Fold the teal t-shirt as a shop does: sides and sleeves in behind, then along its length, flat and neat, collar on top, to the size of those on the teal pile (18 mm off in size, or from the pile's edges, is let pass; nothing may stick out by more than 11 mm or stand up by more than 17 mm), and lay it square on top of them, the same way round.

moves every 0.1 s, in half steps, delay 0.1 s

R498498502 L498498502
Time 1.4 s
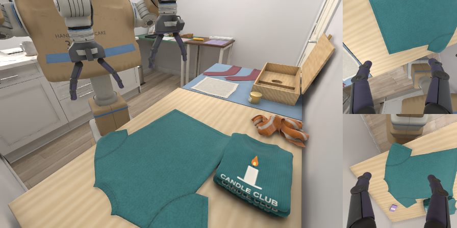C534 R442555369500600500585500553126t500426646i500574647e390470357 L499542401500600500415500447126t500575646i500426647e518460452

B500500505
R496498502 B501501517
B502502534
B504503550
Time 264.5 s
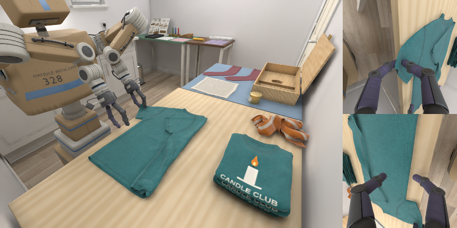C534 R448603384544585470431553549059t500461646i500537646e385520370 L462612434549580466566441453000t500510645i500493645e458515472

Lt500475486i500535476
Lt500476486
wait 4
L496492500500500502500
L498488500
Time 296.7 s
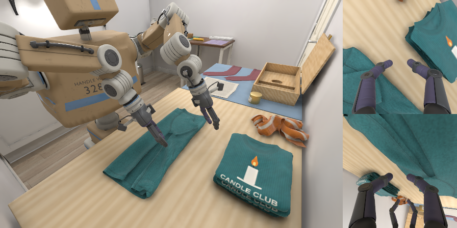C534 R494596353553584491480522595031t500476646i500523647e425515324 L540594370542590491522480404033t500525646i500476646e503513427

R534500526511518487500 L509504489511520491500e493522482
R532502526511518487500 L507504488509520490500e495524482
R532504526511520487500 L507506488508520492500e495522484
R534504526511520487500 L509506489511520491500e495524486
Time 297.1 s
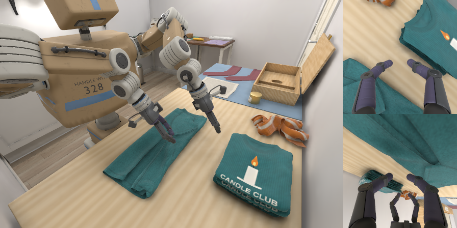C534 R502597358559580491496515599031t500476646i500523647e430519328 L542596367547588491506487401033t500525646i500476646e502516424

R534504526511518487500 L507506490511520491500e495524484
R534504526511518487500 L507508490511520491500
R532504526511518487500 L507508488509520490500
R529504522511516489500e520514527 L505508490506516492500
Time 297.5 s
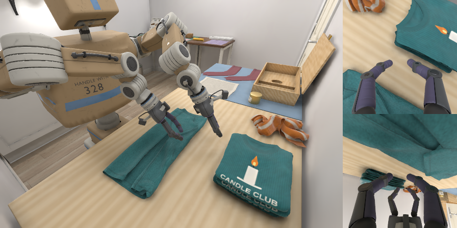C534 R510598363565575488510507599031t500476646i500523647e435523334 L545597364551586491491495401033t500525646i500476646e501520421

R523504519509512490500e515512521 L504506492506514494500
R515502511504508492500e511514513 L502502496504510496500e500518492
R510500509504506496500 L500500498502506496500
R504498504
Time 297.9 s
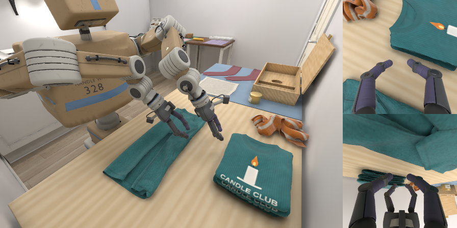C534 R515599366568572486519501598031t500476646i500523647e438525338 L546599362553584489481499402033t500525646i500476646e500522420

hold
L498498502500500500500
hold
hold
B500500499
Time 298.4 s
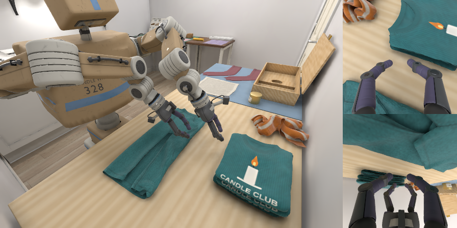C534 R515599367568572487519500598031t500476646i500523647e438525338 L546599362553584489481500402033t500525646i500476646e500522420

B497497491
B491491477
B484485461
R490494499500500498500 B478481447
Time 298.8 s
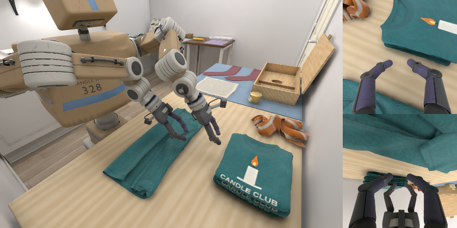C534 R507600360567572482525500597031t500476646i500523647e428525336 L538599354552584486475499403033t500525646i500476646e495522414

R494496500 B473478436
L496496504 B471476431
B470475428
B471475431
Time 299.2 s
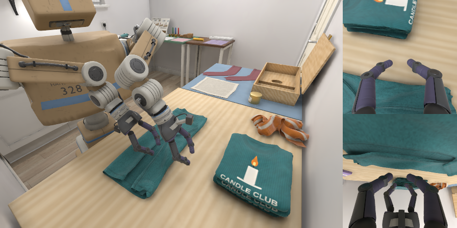C534 R477599343563572470544500590031t500476646i500523647e395525334 L505599331549584476457500410033t500525646i500476646e476522399

B474477437
B479482449
B485487463
B492493479
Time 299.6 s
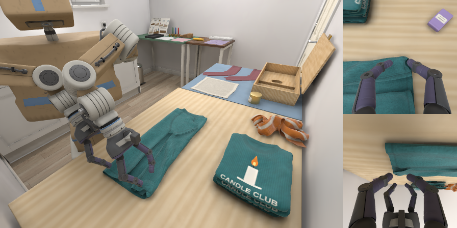C534 R450599334557572460557500582031t500476646i500523647e368525338 L476599318545584469443500418033t500525646i500476646e458522389

hold
hold
hold
hold
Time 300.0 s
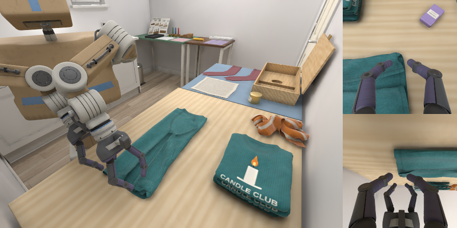C534 R449600333557572460558500581031t500476646i500523647e366525338 L475599316544584468442500418033t500525646i500476646e457522388

hold
hold
hold
R498500502 L500500502
R498504502 L500504504
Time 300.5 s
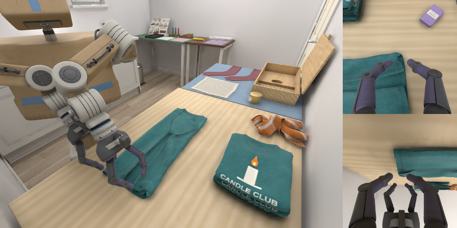C534 R449600333557572460558500581031t500476646i500523647e366525338 L475599316544584468442500418033t500525646i500476646e457522388

R498512502 L500510504502500498500
R500516504502498500500 L500516502502498498500
R500520504502498498500 L500520502502498498500e493530490
R498522502500498498500 L500524504502498498500e495534490
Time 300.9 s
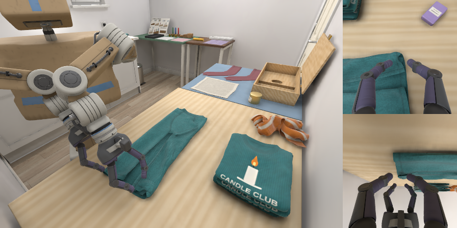C534 R449603333557572461557499582031t500476646i500523647e366528337 L475603316545584470443501418033t500525646i500476646e456525387

R498524502500498498500 L500524504502498498500e494532492
R498524504 L500524504502498498500
R500520504502498500500 L500520504502498498500
R500520504 L500518504
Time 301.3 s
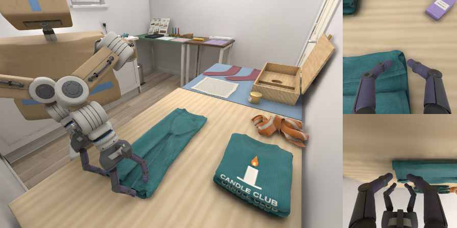C534 R449609334558572462556498583031t500476646i500523647e367531336 L475608317547584472444503417033t500525646i500476646e455530385

R498512502 L500514502
R498506502500498498500 L500508502500500498500
R498502502 L500502504
R498500502500500500500
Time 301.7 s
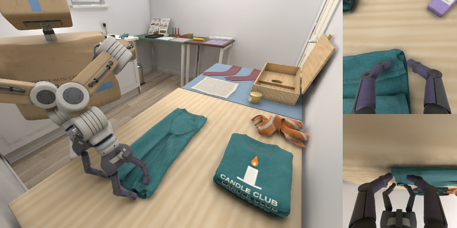C534 R449611334559572463555497583031t500476646i500523647e366533336 L475611317548584472444504417033t500525646i500476646e454532385

hold
R500496502
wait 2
L500498504
R500500502 L500500504
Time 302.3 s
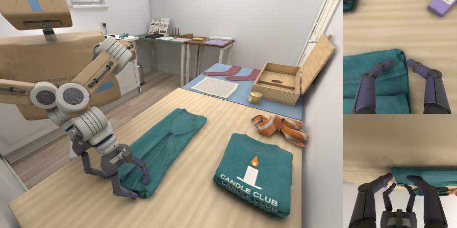C534 R449611334559572463556497583031t500476646i500523647e366533336 L475611317548583472444504417033t500525646i500476646e454532385

R500502502 L498502504
R498502502 L498502504
R498502502 L500502504
R500504502
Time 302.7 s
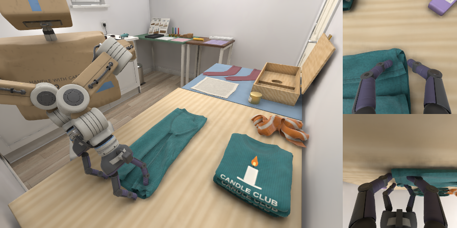C534 R449612334559572463556497583031t500476646i500523647e366534336 L475612317548583472444504417033t500525646i500476646e454533385

R500504502 L500500504
Ri500501500
L498502502
hold
Rt500504499i500495499 L500502504t500498500i500503500
